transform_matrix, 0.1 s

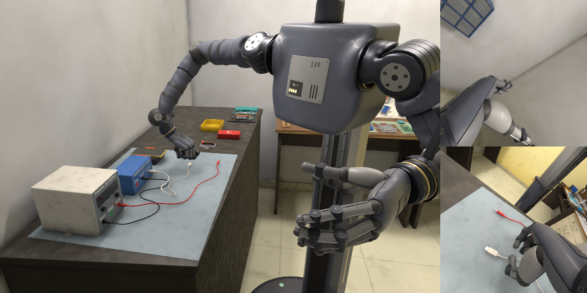R 215 -500 41, -5 -4 -100, -65 76 0, 6, tips 18 32 107, 18 62 108, 6 43 74, -10 40 66, -21 39 60. L 488 306 378, 60 -80 -5, -78 -60 16, 96, tips 15 12 123, 21 -106 124, 4 -106 125, -13 -107 122, -28 -104 102. Base. Camera 792 524 603, -54 -74 -39, -80 60 -2
right matrix: -0.761 -0.647 -0.046 0.215 -0.646 0.762 -0.036 -0.500 0.058 0.002 -0.998 0.041; gripper: 0.006; thumb: 0.018 0.032 0.107; index: 0.018 0.062 0.108; middle: 0.006 0.043 0.074; ring: -0.010 0.040 0.066; little: -0.021 0.039 0.060
left matrix: 0.155 -0.784 0.601 0.488 0.058 -0.601 -0.798 0.306 0.986 0.159 -0.048 0.378; gripper: 0.096; thumb: 0.015 0.012 0.123; index: 0.021 -0.106 0.124; middle: 0.004 -0.106 0.125; ring: -0.013 -0.107 0.122; little: -0.028 -0.104 0.102
base: 0.000 0.000 0.000

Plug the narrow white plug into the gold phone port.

right matrix: -0.759 -0.649 -0.046 0.214 -0.648 0.760 -0.036 -0.503 0.058 0.002 -0.998 0.032; thumb: 0.017 0.031 0.107
left matrix: 0.155 -0.784 0.601 0.488 0.058 -0.601 -0.797 0.306 0.986 0.159 -0.048 0.378
